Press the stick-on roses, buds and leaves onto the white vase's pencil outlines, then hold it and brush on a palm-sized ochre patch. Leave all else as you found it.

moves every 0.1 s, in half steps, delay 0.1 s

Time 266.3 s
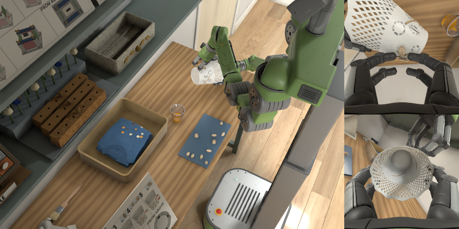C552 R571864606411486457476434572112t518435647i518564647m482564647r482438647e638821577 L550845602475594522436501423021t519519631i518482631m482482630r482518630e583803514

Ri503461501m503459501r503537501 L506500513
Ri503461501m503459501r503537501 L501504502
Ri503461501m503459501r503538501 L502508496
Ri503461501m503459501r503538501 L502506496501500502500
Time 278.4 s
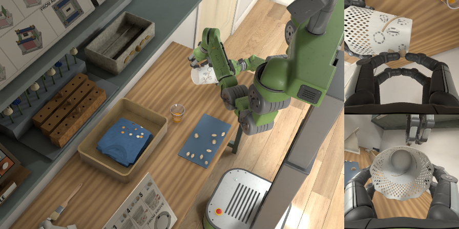C552 R571864606410487457466460585112t518435647i518564647m482564647r482438647e638821576 L546842600486594531410501457009t519514631i518489631m482494629r482506629e579805510

Ri502460501m502459501r502538501 Li501507496
Ri502460501m502459501r502538501 Li501507496
Ri502460501m502459501r502538501 L503500497i501507496m500503499
Ri502460501m502459501r502537501 L503510497497498497500
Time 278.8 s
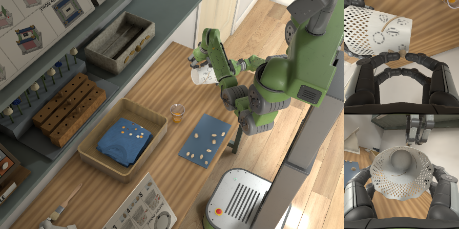C552 R571864607410487457466460585112t518435647i518564647m482564647r482438647e638821576 L546843600486594531410501457009t519514631i518489631m482494629r482506629e579805510

Ri502460501m502459501r502537501 L503520497493498495500
Ri502460501m502459501r502538501 L503520497
Ri502460501m502459501r502538501 L502510499497500500500
Ri502460501m502459501r502538501 L503504497
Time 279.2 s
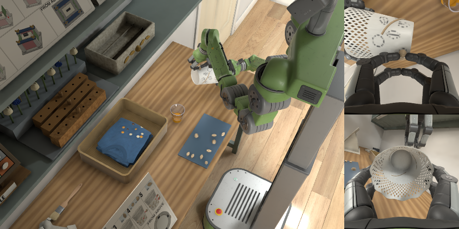C552 R571864607410487457466460585112t518435647i518564647m482564647r482438647e638821576 L547847600488595528410501456009t519514631i518489631m482493629r482506629e579805512

Ri502460501m502459501r502537501
Ri502460501m502459501r502538501
Ri502460501m502459501r502538501
Ri502460501m502459501r502538501 Lt500497498i501505497m500502499r500498499
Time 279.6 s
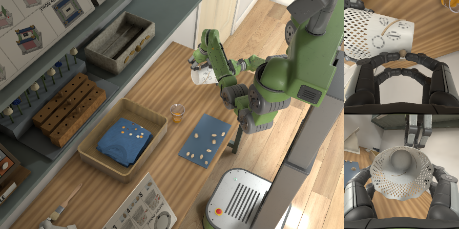C552 R571864606411487457465460585112t518435647i518563647m482564647r482438647e638821576 L547847600487595528410501456009t519514631i518489631m482493629r482506629e579805512

R500498497498500501500i502460501m502459501r502538501 L500498497t500499499i500502499m500501499r500499499
Ri502460501m502459501r502538501 L497498497t500501500i500499500m500499500r500501500
Ri502460501m502459501r502538501 Lt500502500i500498500r500501500
Ri502460501m502459501r502537501 L499496496t500503500i500498500m500498500r500502500
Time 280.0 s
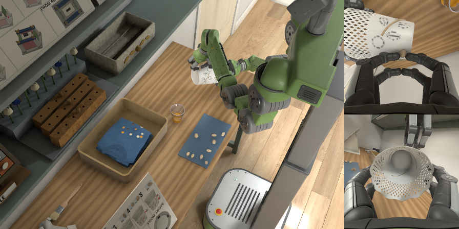C552 R571864607411486457465461585112t518435647i518563647m482564647r482438647e638821577 L546847600487595528410501456011t519515631i518488631m482492629r482507629e579805512

Ri502460501m502459501r502537501 L499488498t500503500i500497500m500497500r500503500
Ri502460501m502459501r502538501 L496480501t500506500i500493500m500490501r500510501
Ri502460501m502459501r502538501 L485484497t500503500i500494499m500490501r500510501
Ri502460501m502459501r502538501 L478494492t500501500
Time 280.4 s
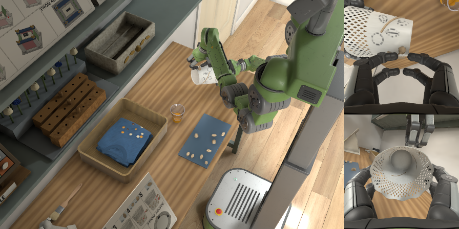C552 R571864606411486457466461585112t518435647i518563647m482564647r482438647e638821577 L545844601487595528410501456020t519520631i518484631m482487630r482513630e578804512

Ri502460501m502459501r502537501 L484504490
Ri502460501m502459501r502537501 L495506494t500499500r500502500
Ri502460501m502459501r502538501 L500508494
Ri502460501m502459501r502538501 L502506496
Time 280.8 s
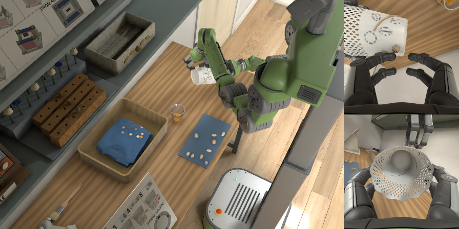C552 R571864606411486457465461585112t518435647i518563647m482564647r482438647e638821577 L542845600487595528410501456022t519519631i518481630m482481630r482519630e577804512

Ri502461501m502459501r502538501
Ri502461501m502459501r502538501 Li500499501
Ri502461501m502459501r502538501 L500496497
Ri502461501m502459501r502538501 L503490497
Ri502461501m502459501r502538501 L511490501i500499502
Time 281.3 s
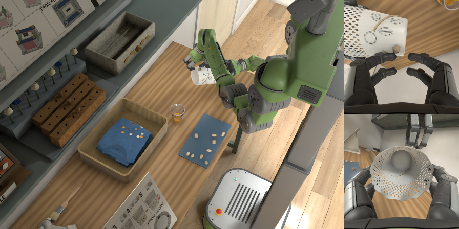C552 R571864607411487457465461585112t518435647i518563647m482564647r482438647e638821577 L543845600487595527410501456022t519519631i518481630m482481630r482519630e577804512

Ri502460501m502459501r502538501 L518498503i500499501
Ri502460501m502459501r502537501 L514508501
Ri502460501m502459501r502537501 L507514499i500500499
Ri502460501m502459501r502538501 L502510499
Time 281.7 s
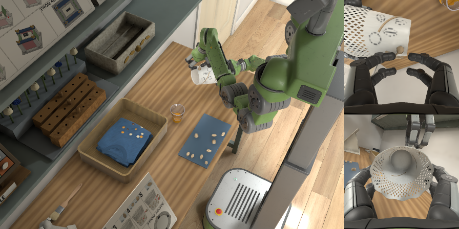C552 R571864607411486457466461585112t518435647i518563647m482564647r482438647e638821577 L545846601487595527410501456023t519519631i518480631m482481630r482519630e578804512

Ri502460501m502459501r502538501 L500504497
Ri502460501m502459501r502538501
Ri502460501m502459501r502538501 L499498496
Ri502460501m502459501r502538501
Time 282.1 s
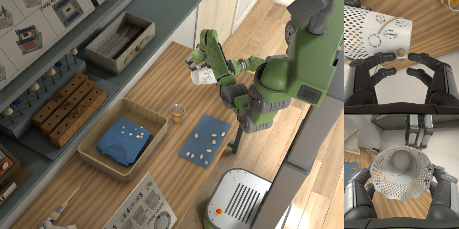C552 R571864607411486458466461585112t518435647i518563647m482564647r482438647e638821577 L545847601487595528410501456023t519519631i518481630m482481630r482519630e578804512

Ri502460501m502459501r502538501 L500498497
Ri502460501m502459501r502538501
Ri502460501m502459501r502538501 L499498496
Ri502460501m502459501r502538501 L495496494499502498500
Ri502460501m502459501r502538501 L494496492
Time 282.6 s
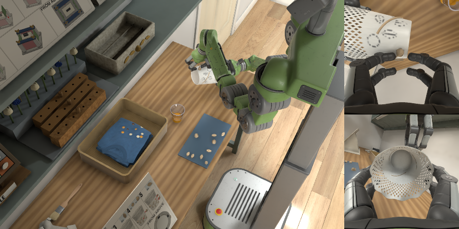C552 R571864607411486458466461585112t518435647i518564647m482564647r482438647e638821577 L544847600488595527410501456023t519519631i518481630m482481630r482519630e578804512

Ri502460501m502459501r502538501 L496498495500500500500
Ri502460501m502459501r502538501
Ri502460501m502459501r502538501 Li500501500
Ri502460501m502459501r502538501
Ri502460501m502459501r502538501
Ri502460501m502459501r502538501
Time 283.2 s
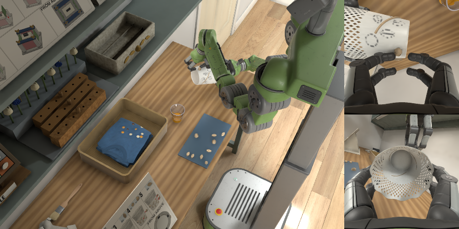C552 R571864607411486457465461585112t518435647i518563647m482564647r482438647e638821577 L544847600488595527410501456023t519519631i518481631m482481630r482519630e577804512

Ri502460501m502459501r502538501
Ri502460501m502459501r502538501
Ri502460501m502459501r502538501
Ri502460501m502459501r502538501 Li500501501
Ri502460501m502459501r502538501
Ri502460501m502459501r502538501 L499498496
Ri502460501m502459501r502538501 Li500501500
Ri502460501m502459501r502538501 L500498497
Ri502460501m502459501r502538501 L503498497i500502499
Ri502460501m502459501r502538501 L506500498
Ri502460501m502459501r502538501
Ri502460501m502459501r502538501
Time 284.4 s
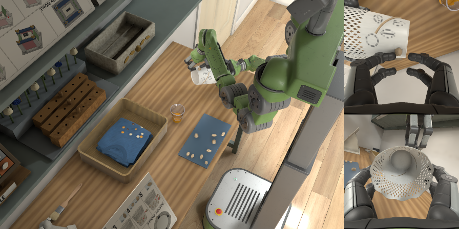C552 R571864606411486457465461585112t518435647i518563647m482564647r482438647e638821577 L544847600488595527410501456022t519519631i518481631m482481630r482519630e577804512

Ri502460501m502459501r502538501 L500498497
Ri502460501m502459501r502538501 L496496495
Ri502460501m502459501r502538501
Ri502460501m502459501r502538501 Li500500499
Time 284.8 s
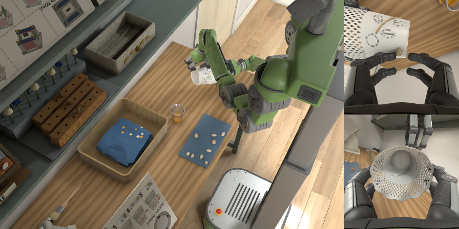C552 R571864607411486457465461585112t518435647i518563647m482564647r482438647e638821577 L544847600488595527410501456023t519519631i518481631m482481630r482519630e577804512

Ri502460501m502459501r502538501
Ri502460501m502459501r502538501
Ri502460501m502459501r502538501
Ri502460501m502459501r502538501 Li500502499
Ri502460501m502459501r502538501
Ri502460501m502459501r502538501
Ri502460501m502459501r502538501
Ri502460501m502459501r502538501 L504500499
Ri502460501m502459501r502538501 L507498499i500503499
Ri502460501m502459501r502538501 L507490499
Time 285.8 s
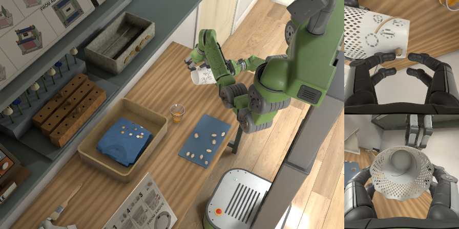C552 R571864606411486457465461585112t518435647i518563647m482564647r482438647e638821577 L544847600488595527410501456022t519519631i518482630m482481630r482519630e578804512

Ri502460501m502459501r502538501 L503480495i500500501
Ri502460501m502459501r502538501 L494470481502500499500i500499501
Ri502460501m502459501r502538501e500498503 L484470459503498500500e496510477
Ri502460501m502459501r502538501 L471490425504496499500i500499500e497530447
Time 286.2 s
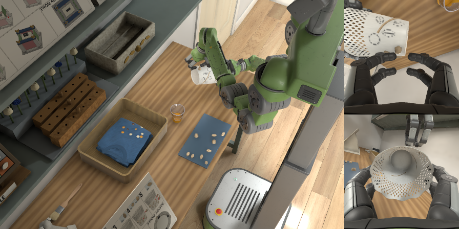C552 R571864607411486458466461585112t518435647i518564647m482564647r482438647e638820577 L543842597488595528410501456022t519519631i518482631m482481630r482519630e577804510

Ri502460501m502459501r502538501 L465522396503494497500
R500496494490498495500i502460501m502459501r502538501 L470556384502492496500
R500496497479496491500i502460501m502459501r502538501 L481576388500490497500
R500498497470494486500i502460501m502459501r502538501 L496590399499488498500
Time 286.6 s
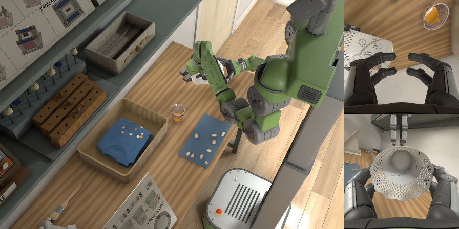C552 R571864606411486457464465587112t518435647i518564647m482564647r482438647e638820577 L537849579488595529412504452022t519519631i518481631m482481630r482519630e578811497

R502498499466494484500i502460501m502459501r502538501 L505594407499486498500
R502498499469496485500i502460501m502459501r502538501 L512596406497486500500
R502498499474496488500i502460501m502459501r502538501 L518594404498486501500
R500498497484498493500i502460501m502459501r502538501 L520590399498486504500
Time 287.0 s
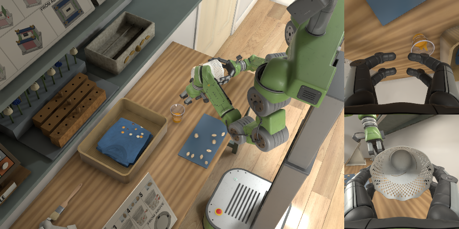C552 R571864607411486457458492590112t518435647i518564647m482564647r482438647e638819579 L539871557486595527418504443022t519519631i518481631m482481630r482519630e588822475

Ri502460501m502459501r502538501 L518586398500486506500
Ri502460501m502459501r502537501 L515584401501488507500
Ri502460501m502459501r502537501 L512580409501490507500
Ri502460501m502459501r502538501 L508564435502494506500
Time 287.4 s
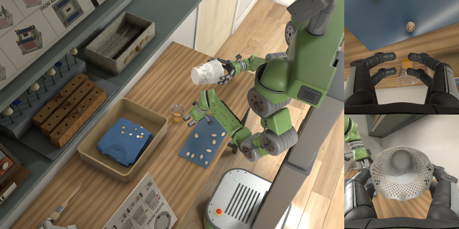C552 R571864606411486457458495590112t518435647i518564647m482564647r482438647e637819579 L542888537480595526423501437022t519519631i518481631m482481630r482519630e599825459

Ri502460501m502459501r502538501 L504544465501496504500
Ri502460501m502459501r502538501 L502524487
Ri501460501m501459501r502537501 L502510496
Ri501460501m501459501r501537501
